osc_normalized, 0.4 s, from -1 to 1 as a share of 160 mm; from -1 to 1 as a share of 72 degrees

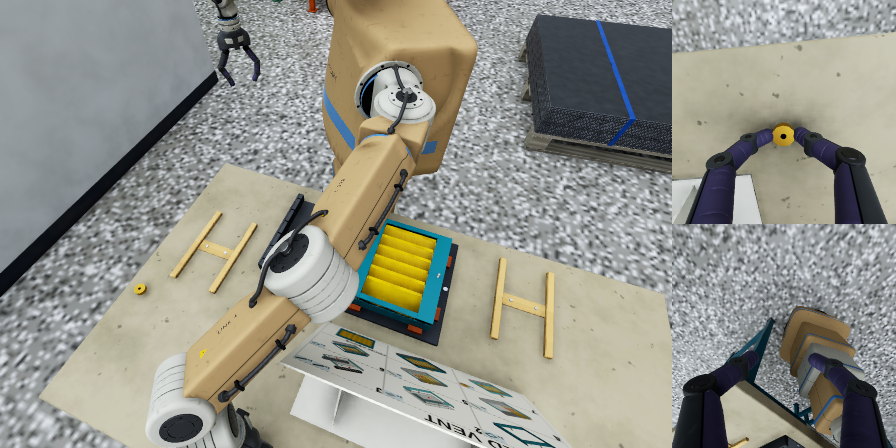R 343 -305 138, -1 11 -99, -96 -27 -2, 55, tips 0 -36 146, 0 36 147. L 351 653 18, 0 0 -100, 85 -53 0, 21, tips 0 18 146, 0 -19 146. Base. Camera 192 698 740, -8 -56 -82, -99 15 -1

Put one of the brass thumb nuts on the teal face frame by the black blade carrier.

[0.000, 0.000, 0.000, 0.000, 0.000, 0.000, 0.12, 0.000, 0.000, 0.000, 0.000, 0.000, 0.000, 0.000, 0.000, 0.000, 0.000, 0.000, 0.000, 0.94, 0.000, -0.041, -0.012, 0.000, 0.052, -0.018, 0.000, 0.000, 0.000]
